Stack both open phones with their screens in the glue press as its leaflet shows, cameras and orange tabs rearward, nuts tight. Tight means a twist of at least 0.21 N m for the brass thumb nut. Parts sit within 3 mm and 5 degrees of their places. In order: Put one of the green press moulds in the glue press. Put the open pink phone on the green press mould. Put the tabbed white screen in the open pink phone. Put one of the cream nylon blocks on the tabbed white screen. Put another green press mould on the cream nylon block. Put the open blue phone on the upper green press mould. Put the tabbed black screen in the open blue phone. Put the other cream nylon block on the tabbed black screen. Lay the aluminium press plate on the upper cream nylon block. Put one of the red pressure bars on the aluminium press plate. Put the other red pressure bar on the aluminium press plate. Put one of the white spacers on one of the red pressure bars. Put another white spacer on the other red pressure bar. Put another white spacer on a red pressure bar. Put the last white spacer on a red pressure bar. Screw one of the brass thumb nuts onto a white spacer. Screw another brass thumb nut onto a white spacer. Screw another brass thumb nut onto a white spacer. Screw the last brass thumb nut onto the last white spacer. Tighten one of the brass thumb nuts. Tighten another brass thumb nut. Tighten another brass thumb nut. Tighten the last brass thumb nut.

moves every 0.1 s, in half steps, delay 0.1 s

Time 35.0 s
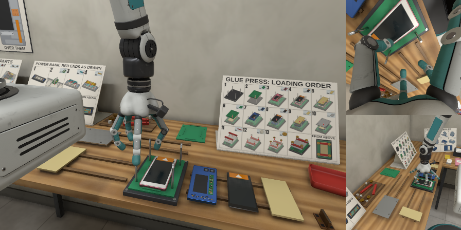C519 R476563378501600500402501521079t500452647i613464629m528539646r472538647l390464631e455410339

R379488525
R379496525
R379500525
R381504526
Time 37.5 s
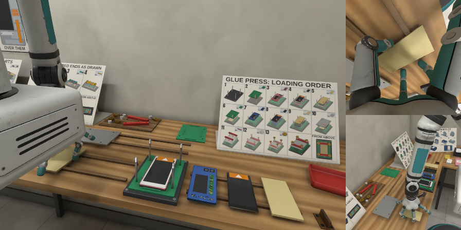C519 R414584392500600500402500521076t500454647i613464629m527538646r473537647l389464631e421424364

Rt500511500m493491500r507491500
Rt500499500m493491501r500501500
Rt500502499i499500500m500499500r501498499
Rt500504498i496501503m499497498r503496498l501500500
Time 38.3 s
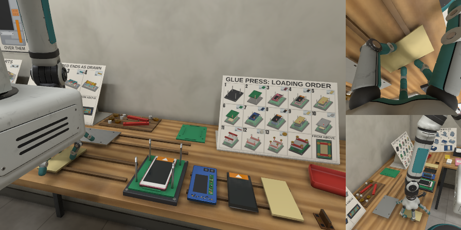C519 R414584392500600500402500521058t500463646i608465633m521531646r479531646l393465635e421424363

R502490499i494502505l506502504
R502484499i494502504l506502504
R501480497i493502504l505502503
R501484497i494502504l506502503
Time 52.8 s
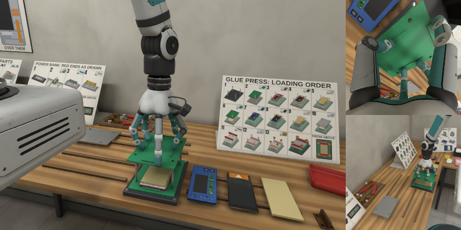C519 R492562375500600500403500522072t500455646i589471645m524536646r477536646l410471645e460410336

R499510498
R499510498
R499510498
R499508498
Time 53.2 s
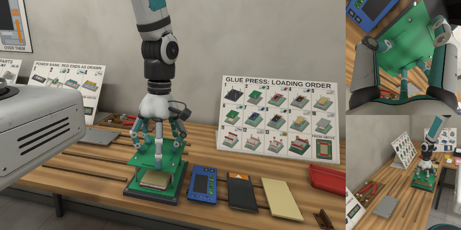C519 R492564375500600500402500522072t500455646i589471645m524536646r477536646l410471645e462412339

R499504498
hold
hold
R498498497
R500494496
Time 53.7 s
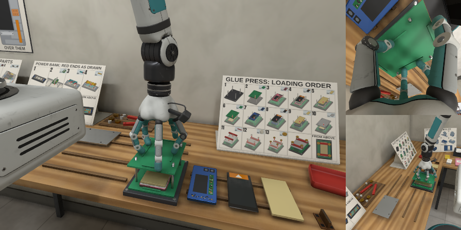C519 R492565375500600500402500522072t500455646i589471645m524536646r477536646l410471645e462412339

hold
R499494498
R499496498
R499500498
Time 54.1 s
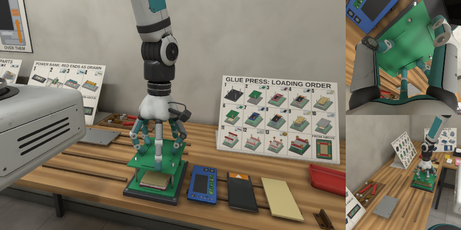C519 R492565375500600500402500522072t500455646i589471645m524536646r477536646l410471645e462412339

R499504498
R499506498
hold
hold
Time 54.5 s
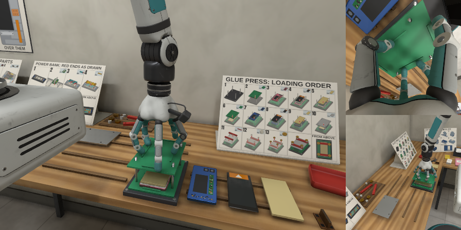C519 R492565375500600500402500522072t500455646i589471645m524536646r477536646l410471645e462412339

R501498497
R502494499
hold
R499494498
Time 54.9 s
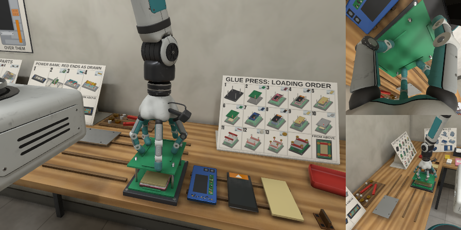C519 R492565375500600500402500522072t500455646i589471645m524536646r477536646l410471645e462412339

R499498498
hold
R501504497
R501506497
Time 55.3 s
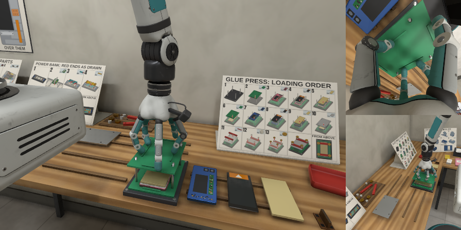C519 R492565375500600500403500522072t500455646i589471645m524536646r477536646l410471645e462412339

hold
hold
hold
R499514498
R499532498
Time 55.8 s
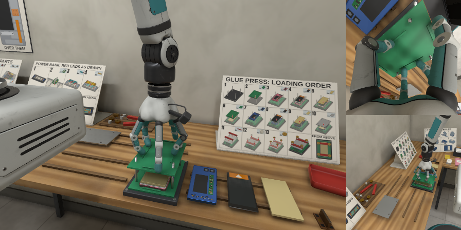C519 R492566375500600500403500522072t500455646i589471645m524536646r477536646l410471645e463412339

R499540498
R499538498
R499526498
R501516497l501500500
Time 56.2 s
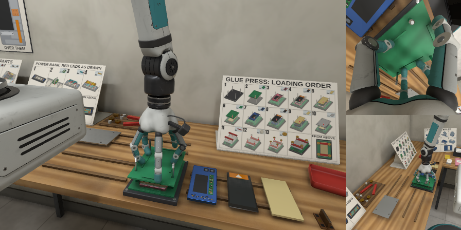C519 R492574375500600500402500522071t500455646i589471645m524536646r477536646l410471645e468417345

R501508497t500507498i506498497m500496499r499495499l495498497
Rt500499500i513496492m504502500r495501500l487496492
Rt500494500i517494489m507505500r493505500l483495489
Rt500493501i516495489m507506501r493506501l484495489
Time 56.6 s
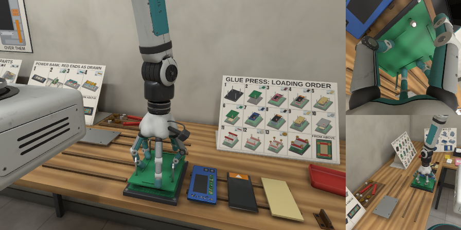C519 R492577375500600500402500522072t500455646i594470642m524536646r476537646l405469642e469419347

Rt500492501i513496490l488496490
Rr498502500
Rt500497500
Rt500501500
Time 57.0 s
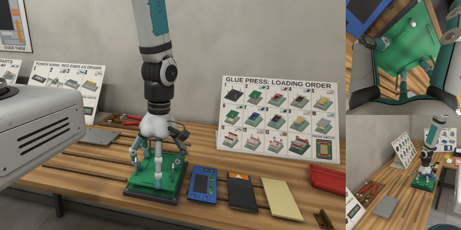C519 R492577375500600500403500522088t500447647i611464630m531542647r470542647l389464631e469419347

R499498498
hold
hold
R502476499
R507450496
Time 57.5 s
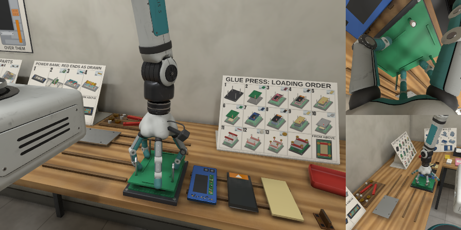C519 R492576375500600500403500522088t500448647i613464629m531542647r470542646l388464629e469419347

R527434491500498500500
R552430487
R582450479l500500501
R604478473500498500500
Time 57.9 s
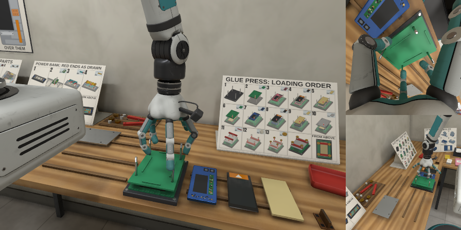C519 R500562373500600500402500521088t500448647i613464629m531542647r470542646l387464629e465412337

R604510473
R588534477l501500500
R556558485
R524572493l499500499
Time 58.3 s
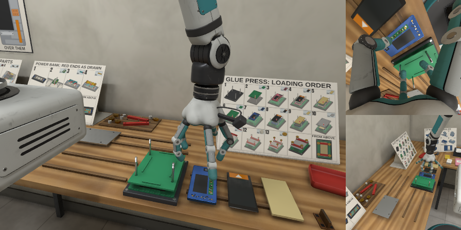C519 R521566368499600500402499521088t500448647i613464629m531542647r470542646l388464630e475416335

R505564497l498499498
R501546497l498499498
R499522498l497499497
R497506499
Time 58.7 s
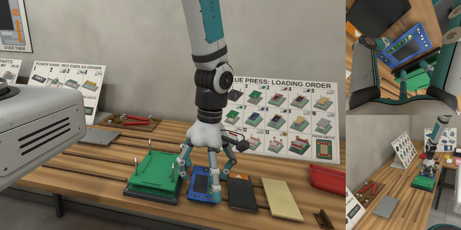C519 R523579367500600500402500521088t500448647i613464629m531542647r470542646l390464632e485425340

hold
Rl497499497
R499500498
R499508498
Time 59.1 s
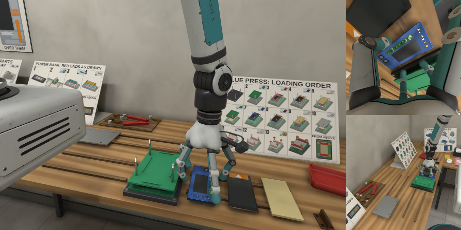C519 R523579367500600500402500521088t500448647i613464629m531542647r470542646l389464631e485426341

R497516499
R497520499
R499516498
R499508498
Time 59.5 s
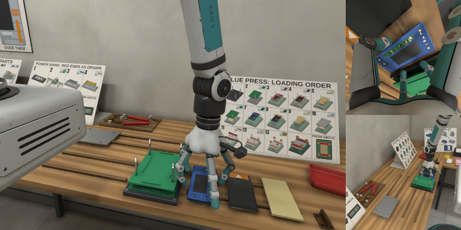C519 R523583368500600500402500521088t500448647i613464629m531542647r470542646l389464631e487428342

hold
hold
Rt500502500m498498500r501499501l498500498
Rt500506500m496496500r503496500
Rt500509500m495493500r505494500
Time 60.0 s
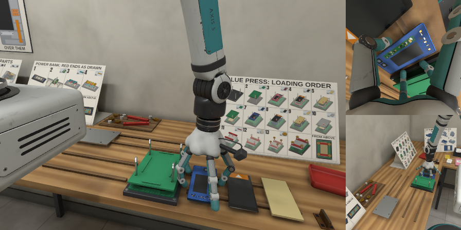C519 R523584368500600500402500521086t500449647i613464629m530541647r470541647l389464631e488429343

Rt500511500m494491500r506492500l498499498
Rt500504500m493491500r507491500
Rm499499499r503496500
Rt500507498i499500501m497496498r502496498l499499499
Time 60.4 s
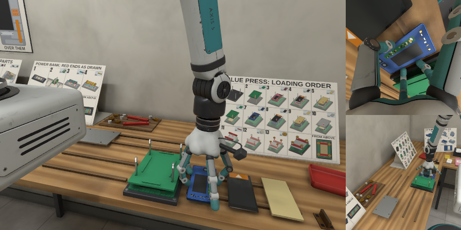C519 R523583368500600500402500521069t500457647i613464629m524534647r476534647l389464631e488428343

Rt500510497i494501505m497495498r503495498l502501502
Rt500510497m496494498l504501504
Rt500508498i494502505m496494498r504494498l506502505
R499502498t500509498i494502505m496493498r504493498l506502505
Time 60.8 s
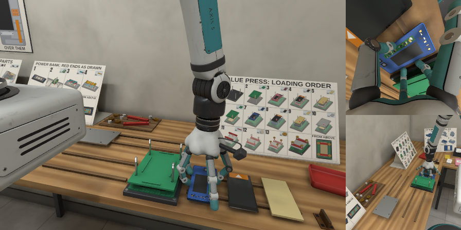C519 R523583368500600500402500521065t500460646i608465633m523534646r476534646l391465633e488428343

R499506498t500510497i494502505m496492498l506502505
R499508498i494502504r504492498l506502505
Ri494502504m496491498
R499504498i494502504
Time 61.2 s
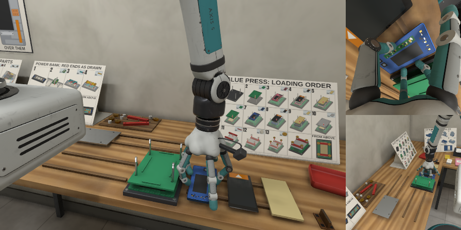C519 R523584368501600500402501521064t500461646i601467639m522534646r477534646l398467639e488429343

R499498498i493502504
R499492498
R499480498i495502503
R499474498i496502502
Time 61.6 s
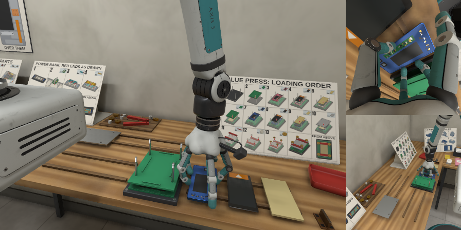C519 R523583368500600500402500521064t500460646i594469643m522533646r478533646l400467640e487428342

R499482498
R499492498
Ri498500501
hold
R499494498
